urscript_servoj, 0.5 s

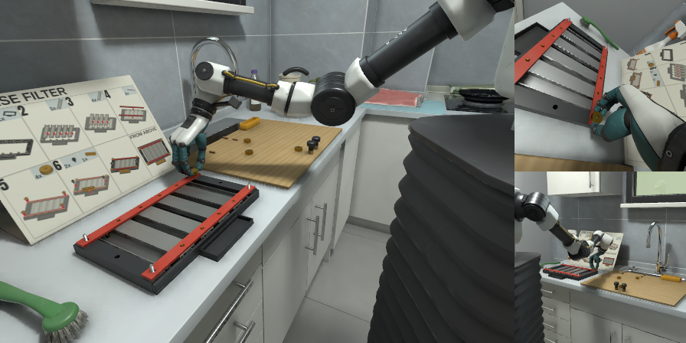R joints 40 23 64 50 -85 -57, 581 -342 46, 0 0 -100, 65 76 0, 19, tips 15 29 124, 24 64 126, 6 63 126, -10 40 66, -21 39 60. Torso joints 356. Base. Camera 396 349 359, 2 -90 -43, -100 -1 -2
servoj([0.7012, 0.4077, 1.1217, 0.8770, -1.4761, -1.0020])
rq_move(203)
set_thumb([0.015, 0.029, 0.124])
set_index([0.024, 0.064, 0.126])
set_middle([0.006, 0.063, 0.126])
set_ring([-0.010, 0.040, 0.066])
set_little([-0.021, 0.039, 0.060])
set_torso([0.356])
set_base([0.000, 0.000, 0.0000])

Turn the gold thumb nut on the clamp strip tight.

servoj([0.4785, 0.3041, 1.4508, 0.3595, -1.2648, -0.1117])
rq_move(250)
set_thumb([0.017, 0.048, 0.118])
set_index([0.022, 0.053, 0.122])
set_middle([0.006, 0.053, 0.121])
set_ring([-0.010, 0.040, 0.062])
set_little([-0.020, 0.040, 0.056])
set_base([0.000, 0.000, -0.0002])
